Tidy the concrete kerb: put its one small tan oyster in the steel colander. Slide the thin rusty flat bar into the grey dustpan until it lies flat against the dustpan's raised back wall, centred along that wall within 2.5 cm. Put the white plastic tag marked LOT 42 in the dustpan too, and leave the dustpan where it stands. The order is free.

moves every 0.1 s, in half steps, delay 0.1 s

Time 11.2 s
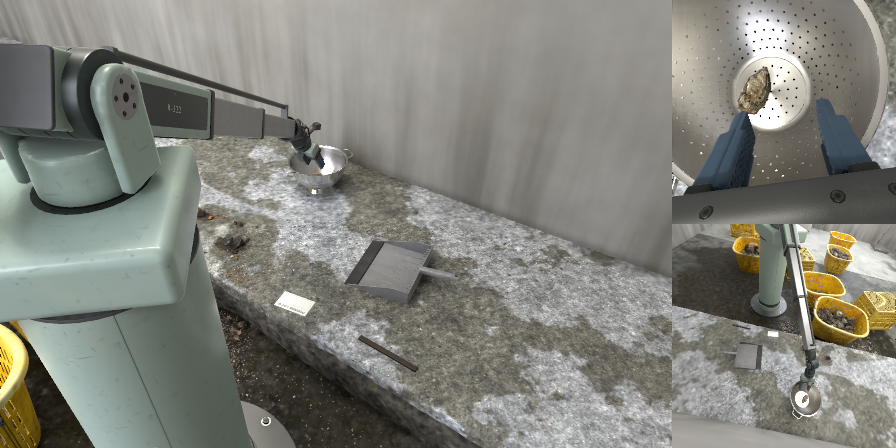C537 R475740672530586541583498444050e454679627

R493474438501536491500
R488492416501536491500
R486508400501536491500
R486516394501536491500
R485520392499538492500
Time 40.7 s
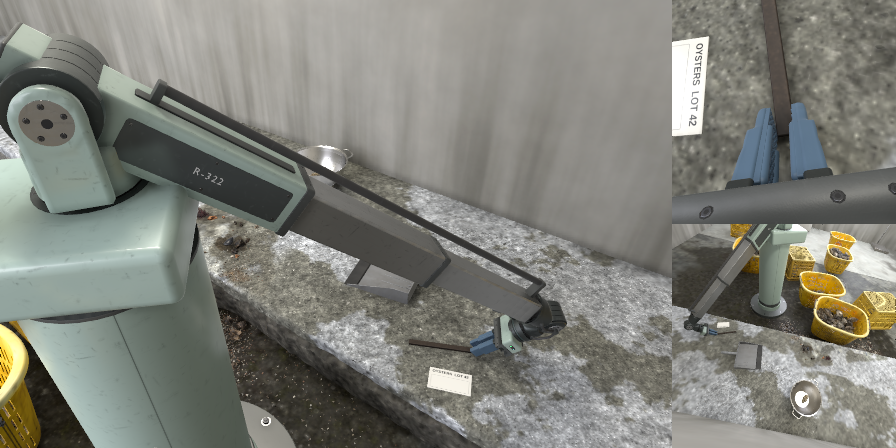C537 R586773471431571515521500598015e607717458

hold
hold
hold
hold
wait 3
R483502505499500492500
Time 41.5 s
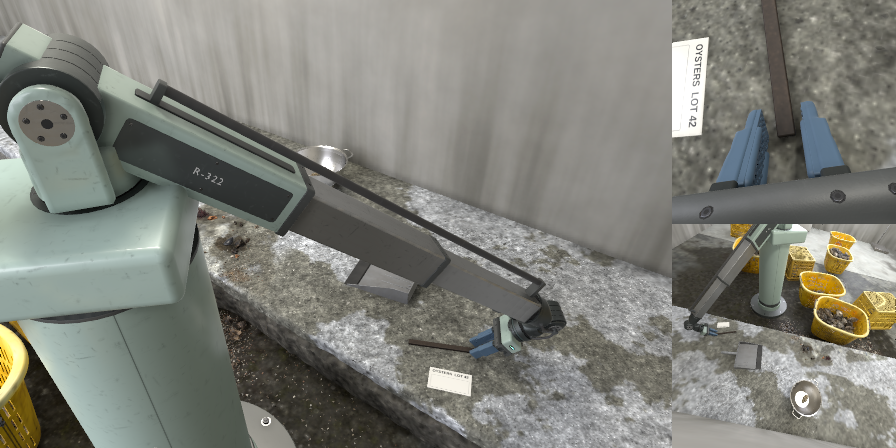C537 R586773472431571515521500598030e607717458

R462502509496500484500
R444500511496500478500
R437500514494498474500
R437500514493498473500
R439502514494500474500
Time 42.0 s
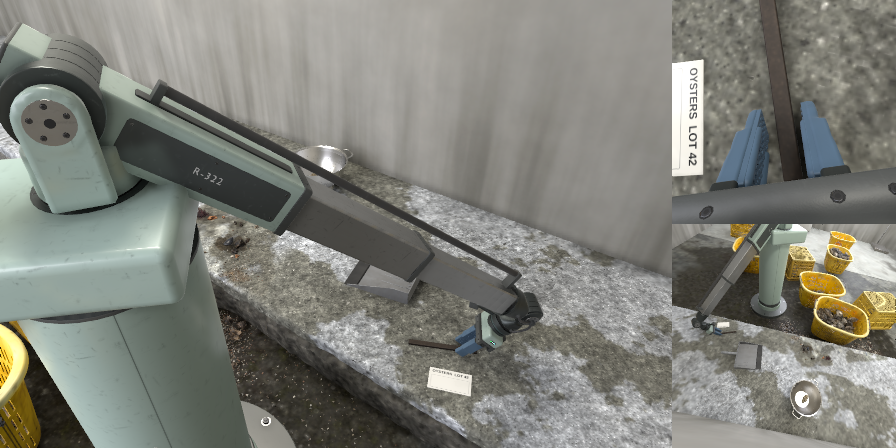C537 R575774474442581512520500598030e590711461

R454506510498500484500
R473508507499500492500
R489506504499500496500
hold
hold
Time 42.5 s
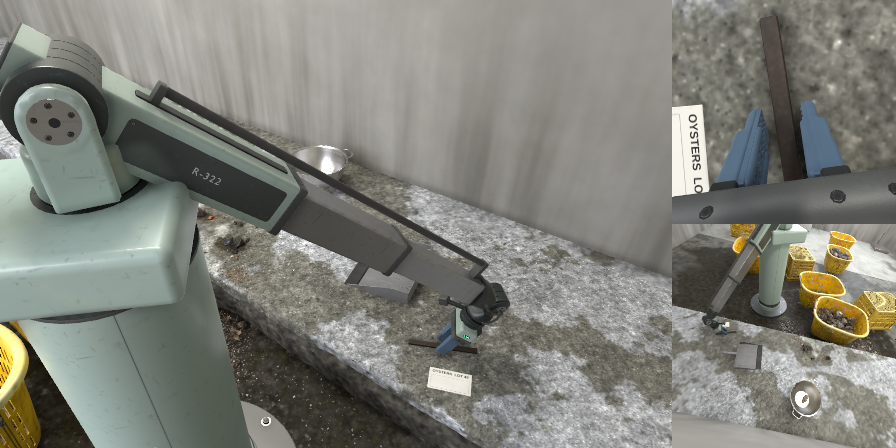C537 R565775476454588509520500598030e573707464

R498504501501500502470
hold
hold
hold
hold
hold
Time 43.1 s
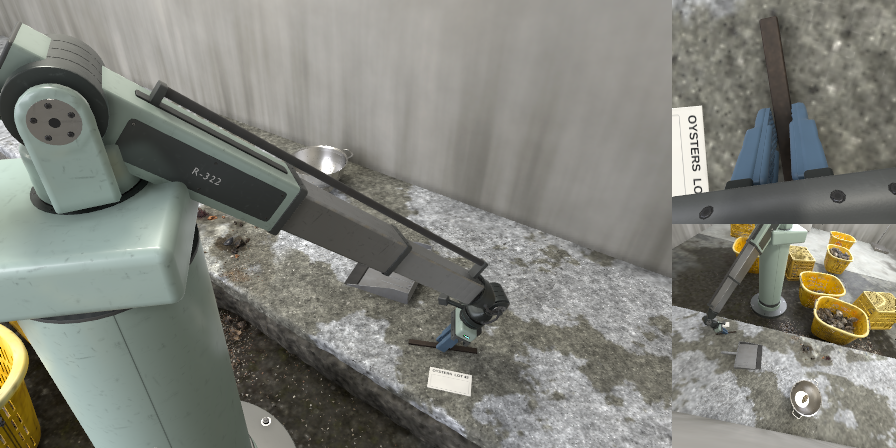C537 R565775476454588509520500598016e573707464

hold
hold
R517502504500510500500
R537500511500518500500
R557498518500528500500
R565498523500532500500
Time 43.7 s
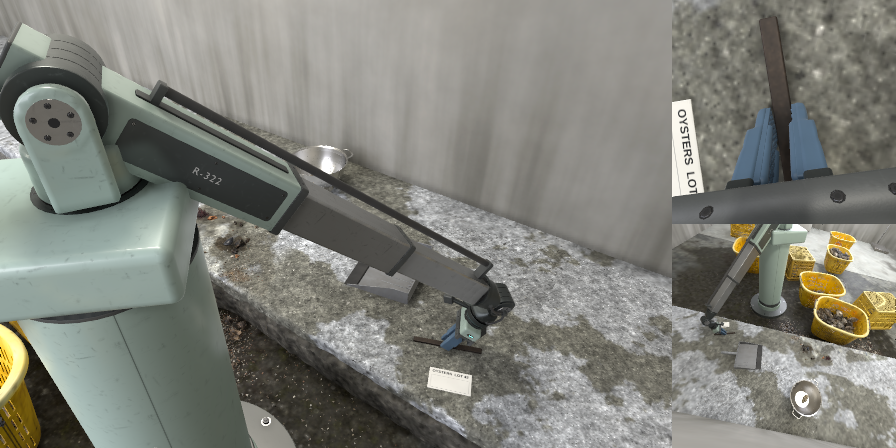C537 R569775478455588513528500596015e576707464

R571498528502534499500
R571498528502536499500
R572498529500536500500
R571498532500536500500
R565498534500534500500
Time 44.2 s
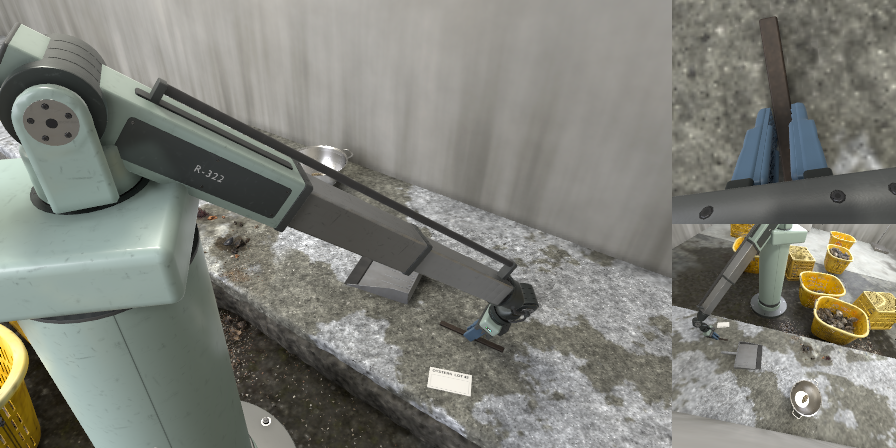C537 R589774486462588527558500581015e590708464

R559498535500530500500
R545500532500524500500
R530500522500516500500
R515498511
R505498502500502500500
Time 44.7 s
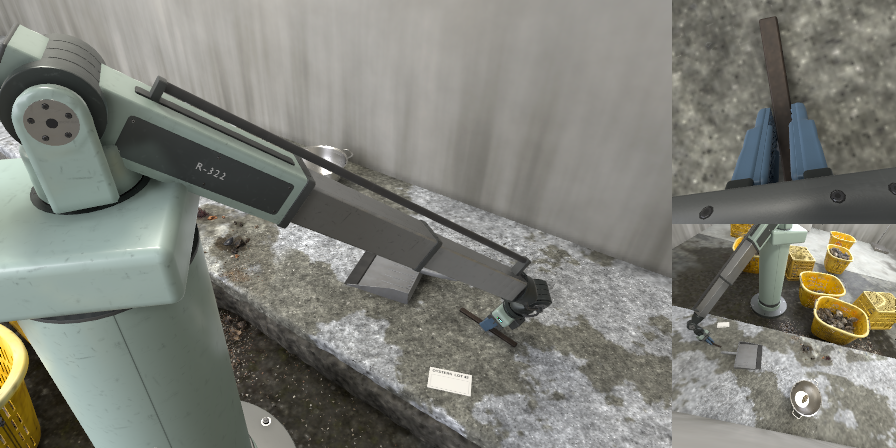C537 R601774494469588535575500566015e600708467

hold
hold
R516500519500510500500
R533500545500520500500
R541498570498524501500
R539498592499526503500
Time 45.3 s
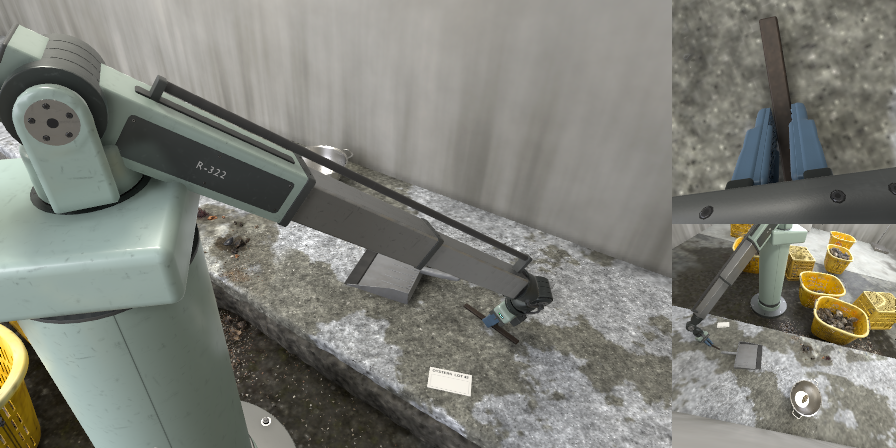C537 R605775498472588537580500560015e602709471

R524498604501522502500
R508500607500516500500
R492500604499510498500
R483498608
R472498602503500497500
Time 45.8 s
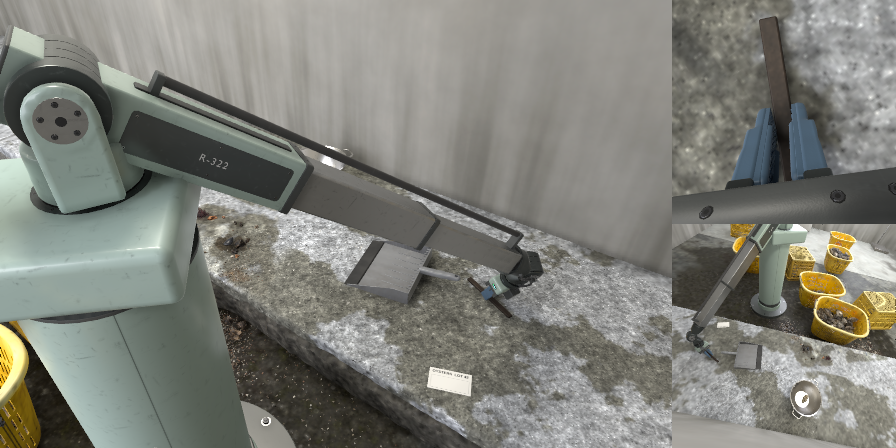C537 R609774526478589541589501545015e603709494

R465498602505498496500
R458498601505496496500
R458498599502494495500
R454498594502494495500
R451498597504494494500
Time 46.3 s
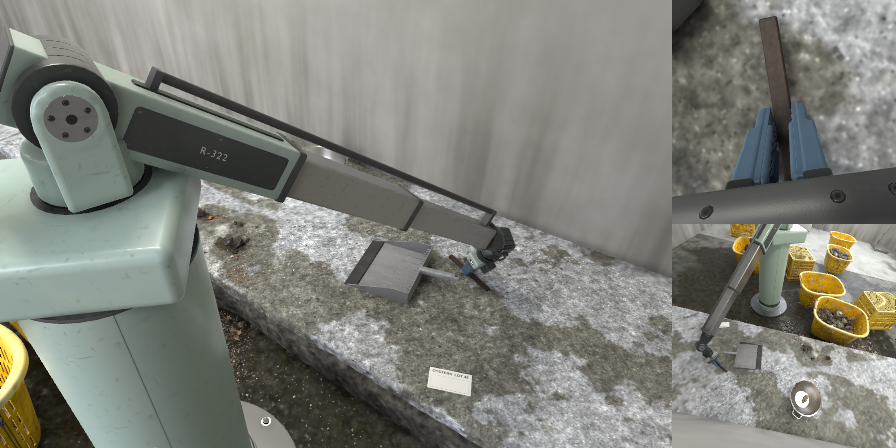C537 R598774556480588542588497548015e590709523

R447498594504492494500
R445498589503488497500
R436498584503484497500
R426498579503482497500
R418498569502478499500
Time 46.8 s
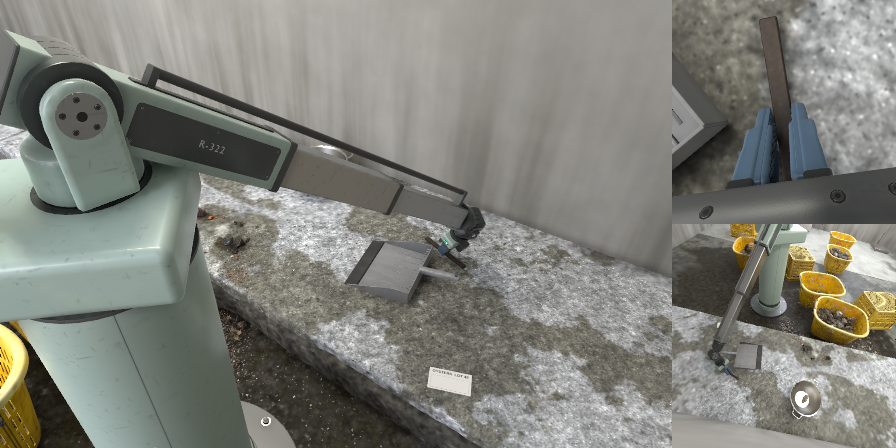C537 R583774579480588543583492556015e579709541

R415498562500472500500
R409498558500468500500
R407498552500468500500
R406498544501466502500
R411498536501464502500
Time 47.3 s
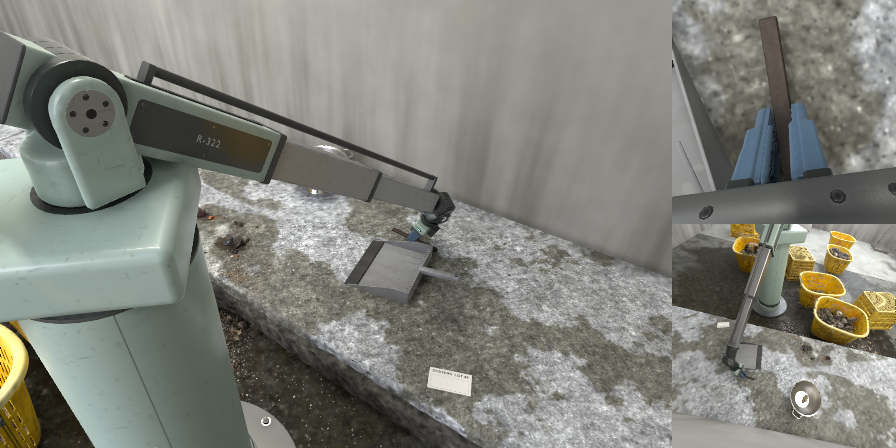C537 R559774596470588536565491575015e561709560

R416500527499462503500
R420500521498462501500
R426496514498462501500
R432492508498462501500
R441488502498464501500
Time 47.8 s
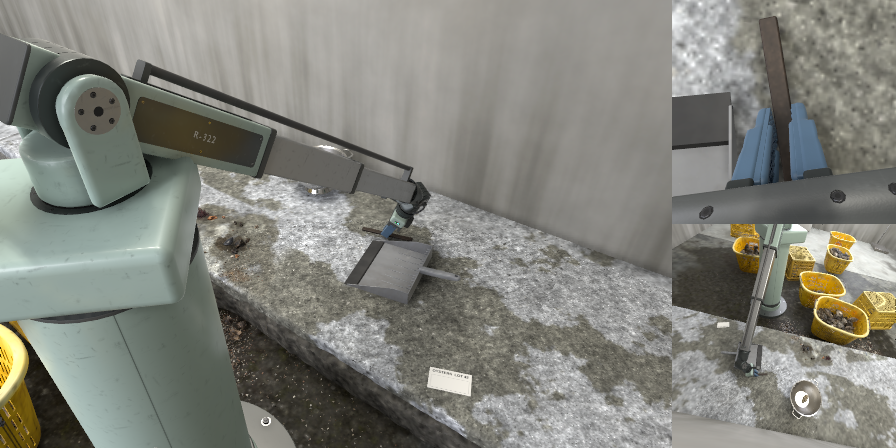C537 R536774602459588523535492593015e547709573

R443488497498464501500
R449492490498464501500
R449496486498462501500
R456498481498462501500
R460498475498462501500
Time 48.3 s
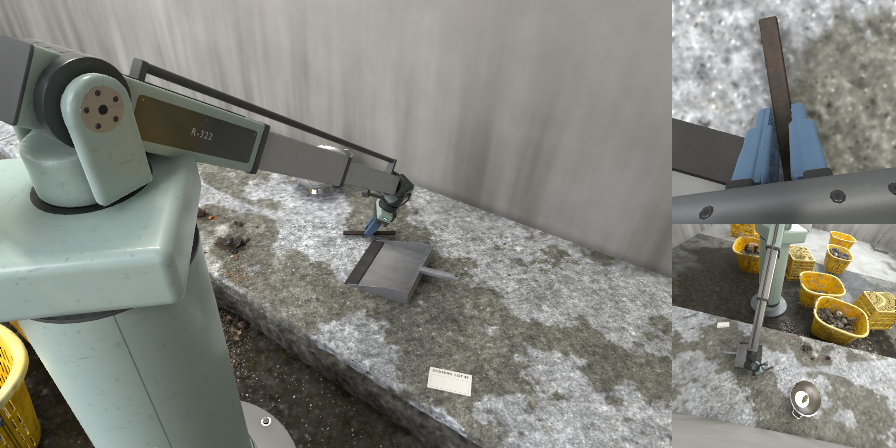C537 R520772601453588506501494600015e535707581

R463496472498462501500
R464496469496464500500
R468498463496464500500
R474500461497464499500
R477500458497462499500
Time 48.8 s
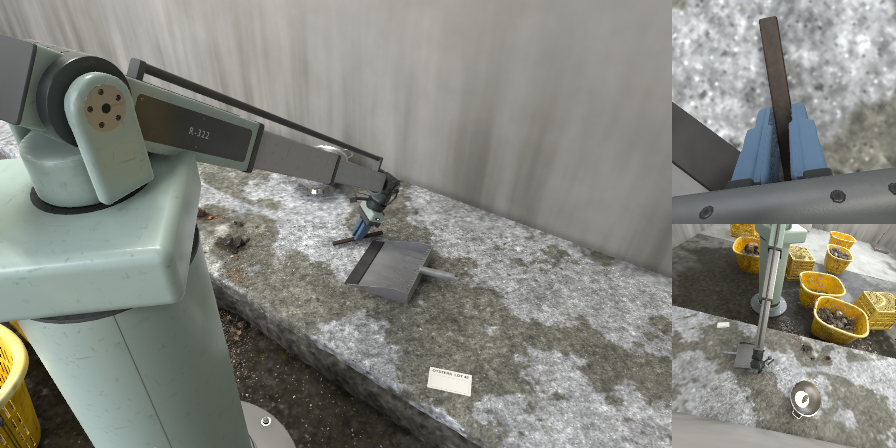C537 R511772592455588487466497594015e525706583

R481498454497462499500
R489498451497464499500
R496500446497462499500
R507500441497462499500
R519500441499466498500
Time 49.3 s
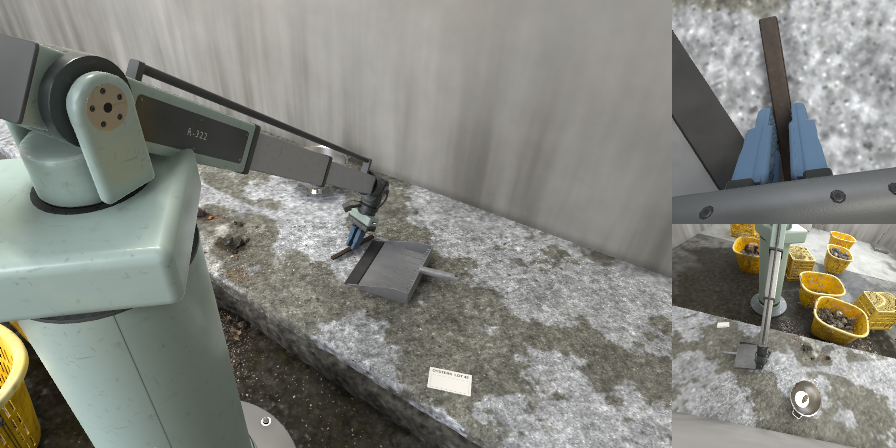C537 R507772579464588470435499576015e517706579

R532500444499470498500
R540498450499474498500
R551498454498478501500
R555498461500484500500
R554500468500488500500
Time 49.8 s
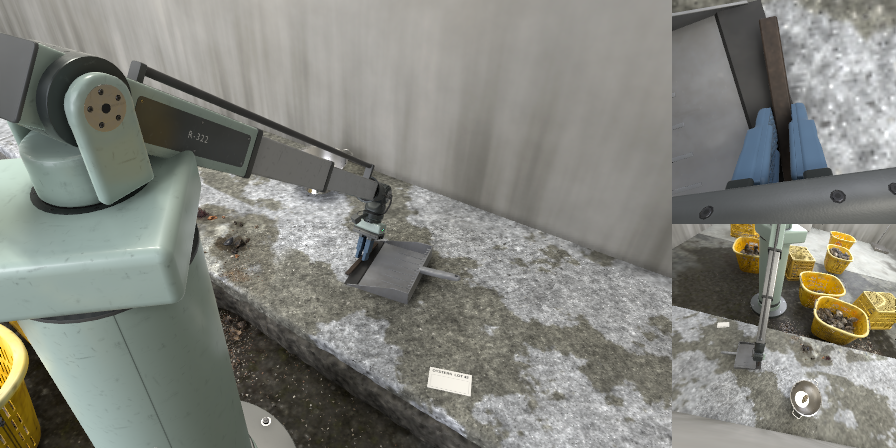C537 R516772565474588461417500556015e520706570

R547500473500490500500
R539502478500492500500
R532504483500494500500
R525506488
R522506489500496500500
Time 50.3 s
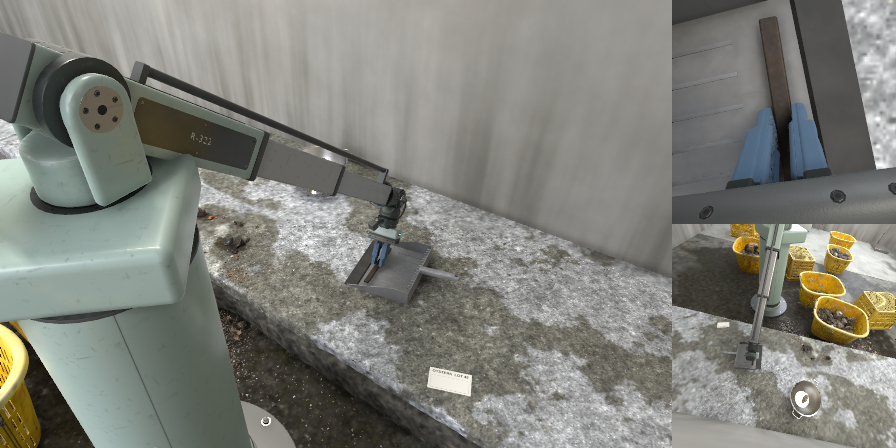C537 R528772558477588459412500548015e529706565

R514504492
hold
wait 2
R500498500500500500510
hold
hold
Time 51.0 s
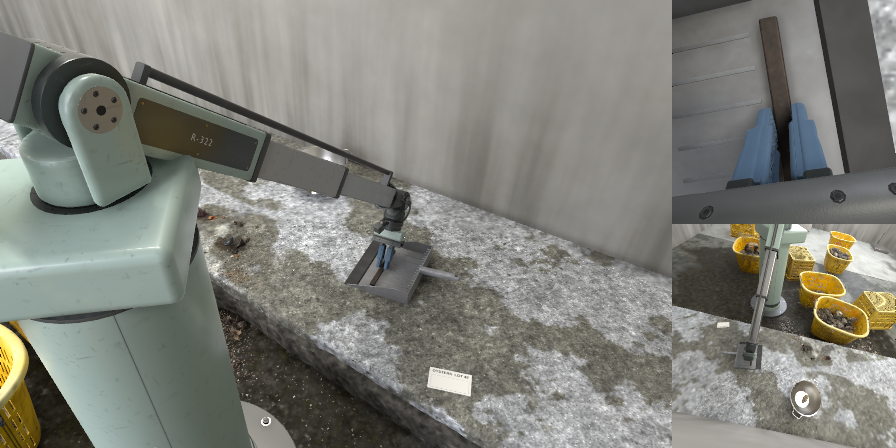C537 R531773556478588459411500546015e532707564

R500500500
hold
hold
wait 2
R499490503509500501500
R498480505520502501500
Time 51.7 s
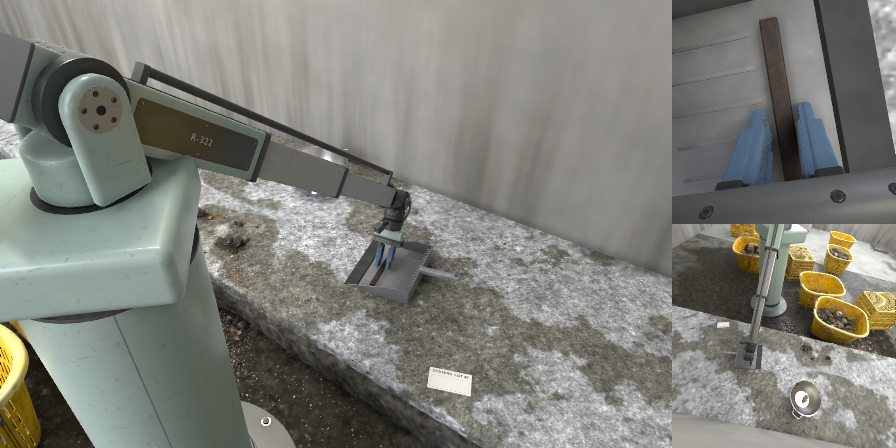C537 R531773556478588459411500546025e532707564

R489478511529502501500
R480484519533500502500
R471492525533500502500
R468500523530502501500
R474512517522500500500
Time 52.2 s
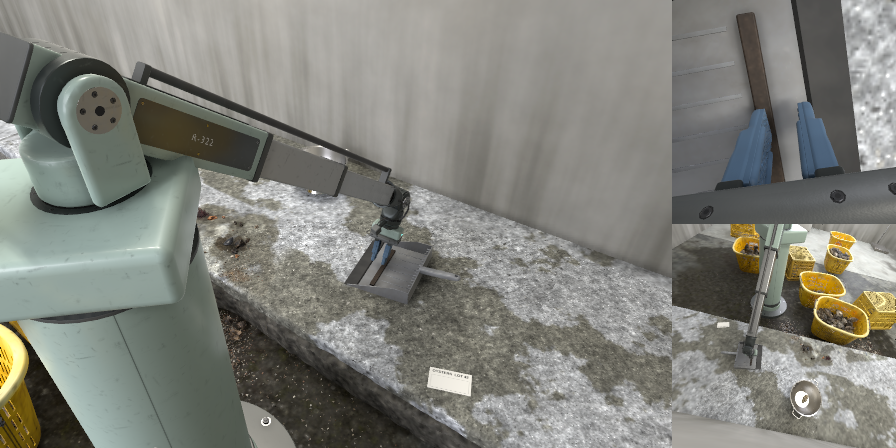C537 R527769560476595482412486545025e528699554

R488522509513500501500
R513522495
R536514481500500500500
R550506474496500495500
R556504469494500490500
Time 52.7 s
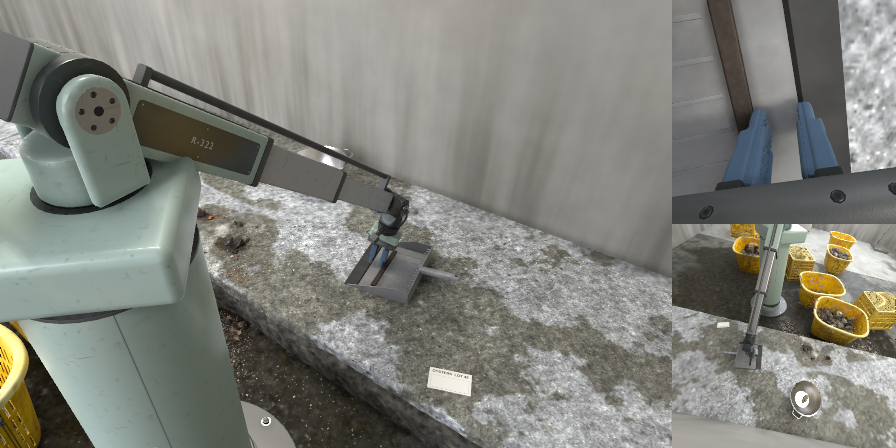C537 R527773560475597493412481544025e529702549

R558504468494500485500
R559504470493500483500
R557502471492500486500
R553502472493500488500
R545502478494500490500
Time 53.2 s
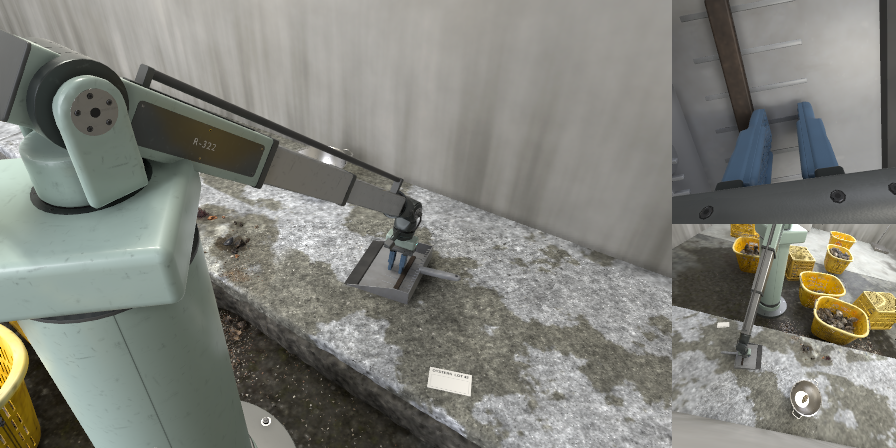C537 R543774552487598487411494545025e537702545

R532502483
R523500487
R518500491499500498500
R511500496
R504500499
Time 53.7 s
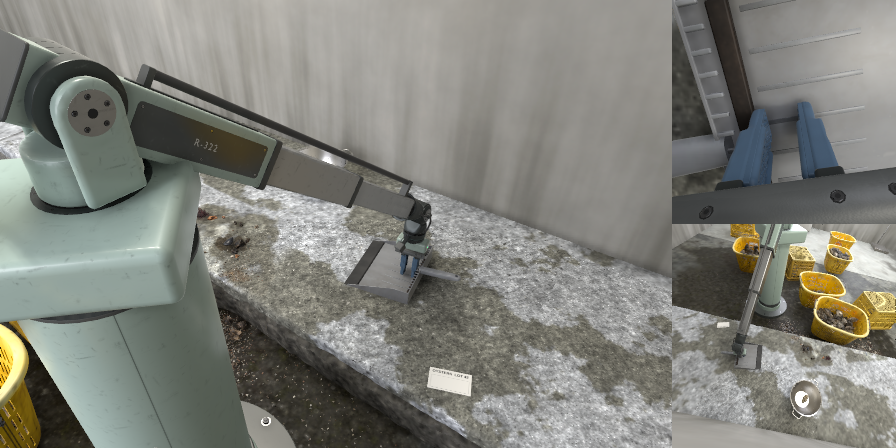C537 R552774548492598485411500545025e542702543

hold
hold
R480486510500500500540
R464468519500500500540
R471442514499508503540
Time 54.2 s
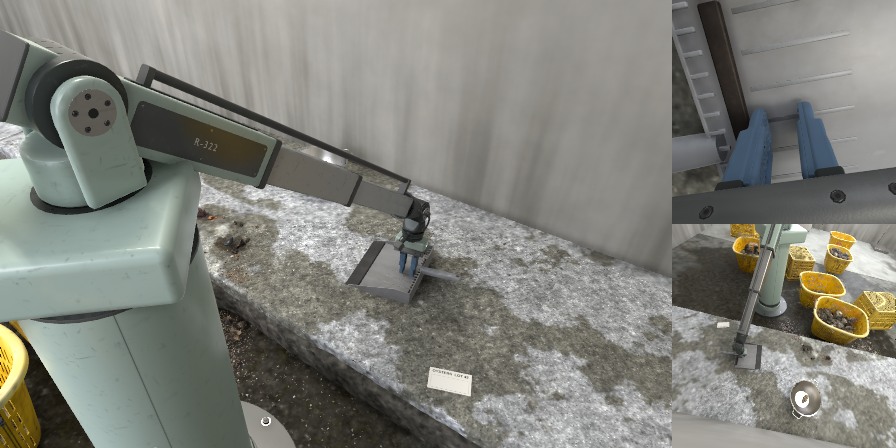C537 R549772549492598484411500545025e541701543

R488424503498518505540
R498436484497526508540
R504460462497532510539
R511478435497532510500
R513488413495530509500
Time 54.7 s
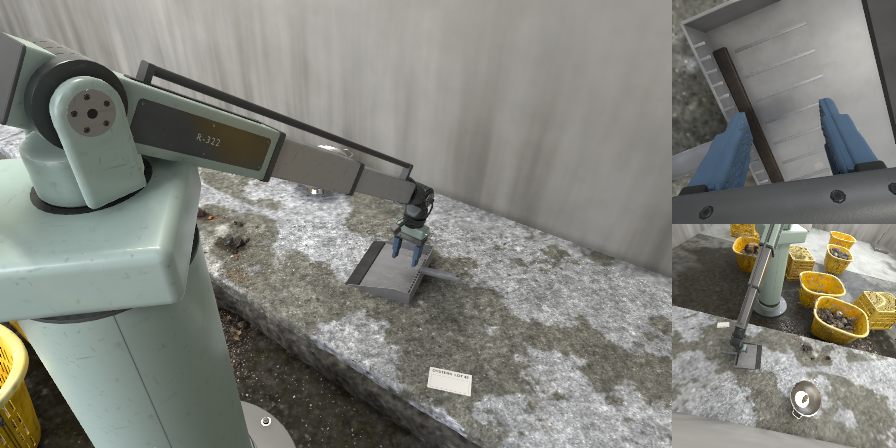C537 R547757545483597485422496563064e542688541

R516496401495530509500
R519500402497530508500
R518504400497532510500
R515504403496532510500
R517504403495534509500
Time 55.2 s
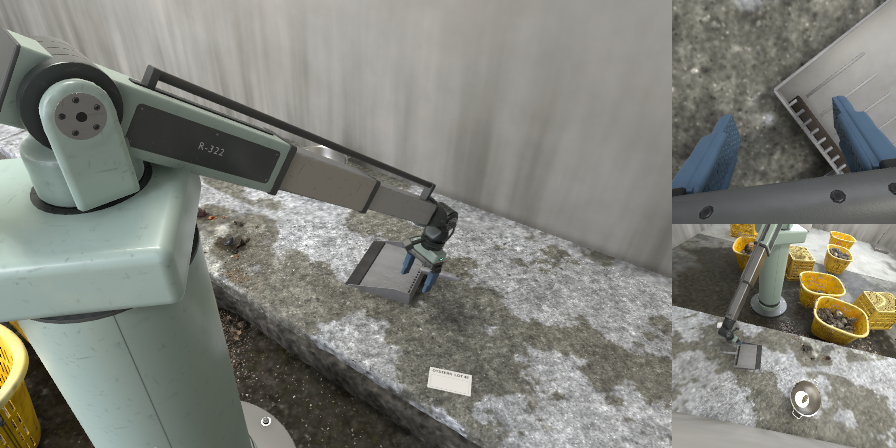C537 R552757519471595488444493583080e552687516

R517504403495534509500
R518502405496532510500
R519502402496534510500
R518504405495534509500
R517504403495532509500
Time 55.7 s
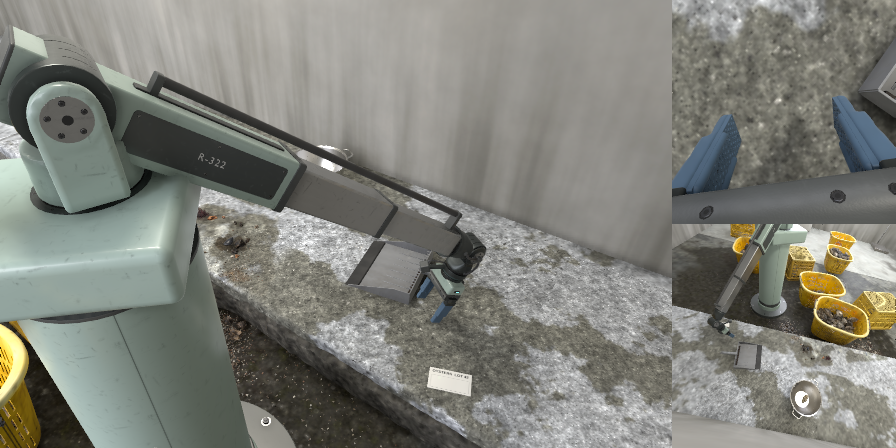C537 R558758492460591496474493596080e562690488

R518504400496534510500
R518502405496534510500
R519502406495532509500
R520502404495532509500
R518504411497530508500
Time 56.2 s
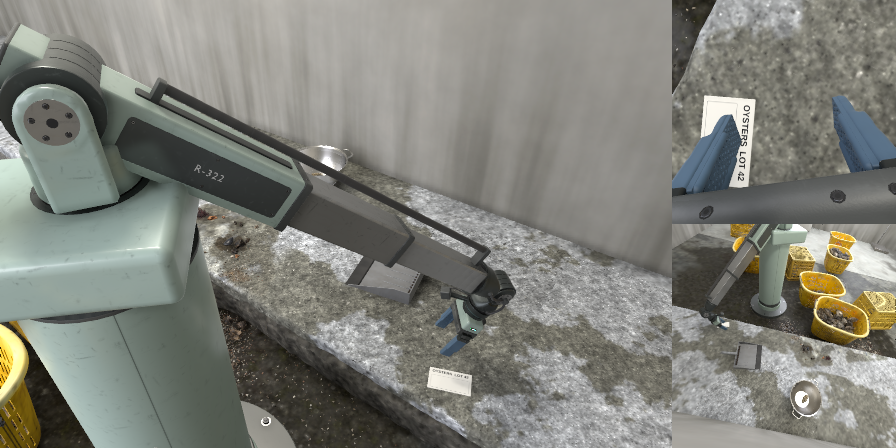C537 R563758465452587506506496600080e571692459

R517504418497528508500
R513502436496522506500
R510500455497516503500
R504500479499508503500
hold
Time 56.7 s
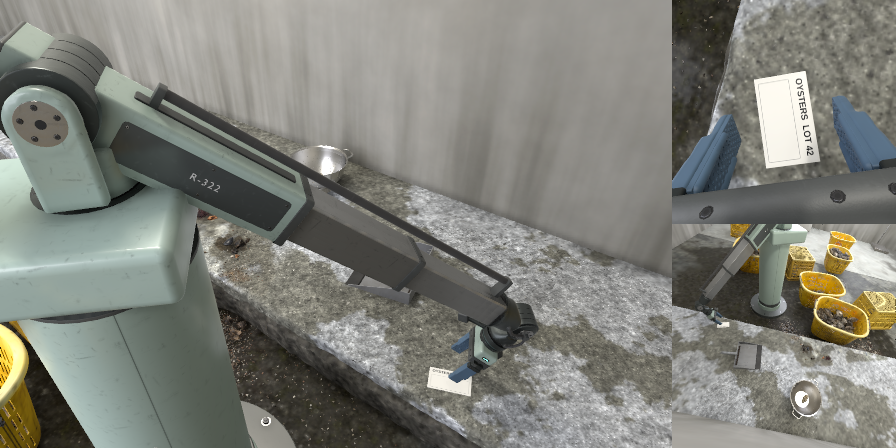C537 R567759448449585515528499596080e577694437

R500500500
hold
R498504501
R494528502
R491552504
R488560503
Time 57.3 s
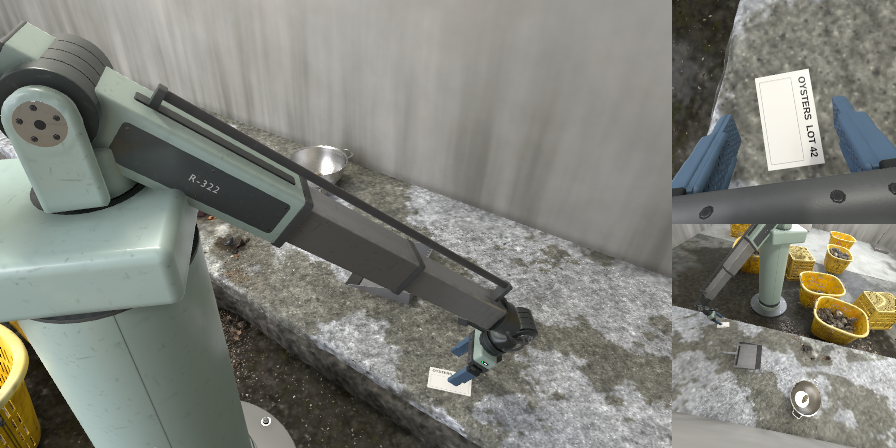C537 R566763448449585515528500596080e577697436

R490554502
R496542501
R498530501
R500516500
hold
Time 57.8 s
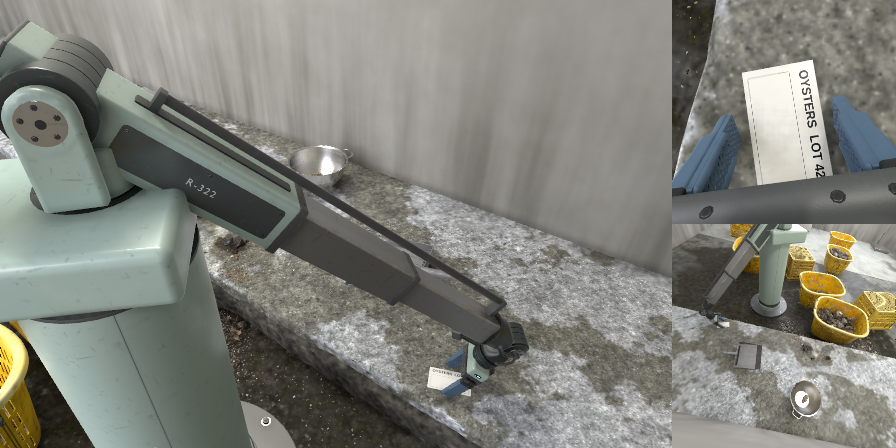C537 R564774448449585515528500596080e576709436

hold
R500504500500500500494
hold
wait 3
R500504500499500498494
hold
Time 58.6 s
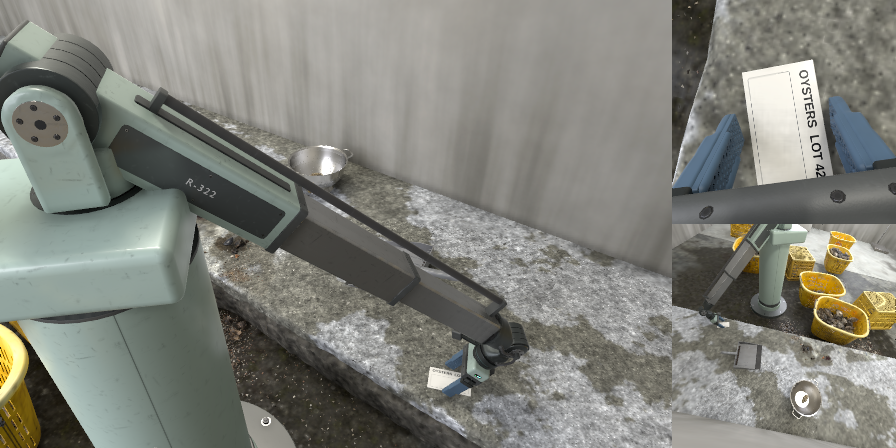C537 R565774448449585515528500596071e576709436

R500504500500500500494
hold
R500504500500500500494
hold
hold
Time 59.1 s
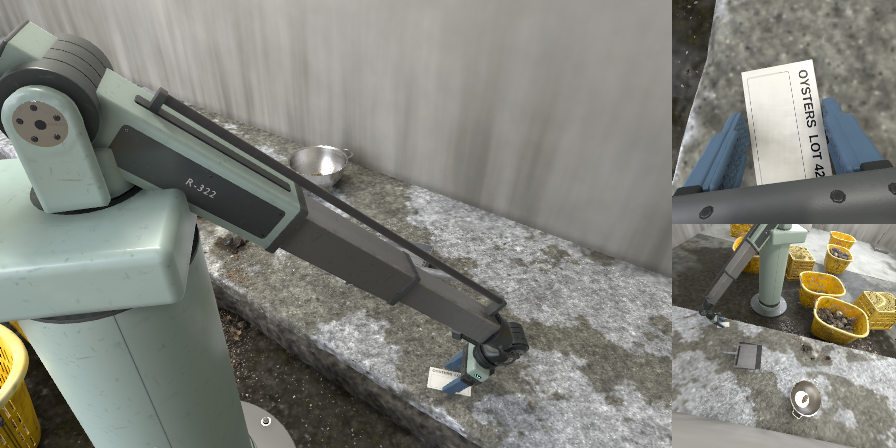C537 R565774448449585515528500596064e576709437

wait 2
R500476500
R501446502
R496420512
R492412529500498500500
R487432559
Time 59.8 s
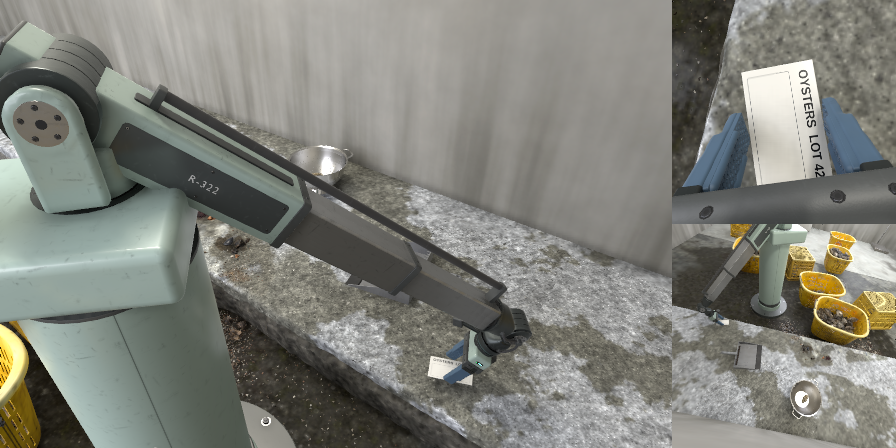C537 R564762450449585514527500596064e575699437

R481456587
R479474603499500498500
R478484606
R477490604502498499500
R476492607
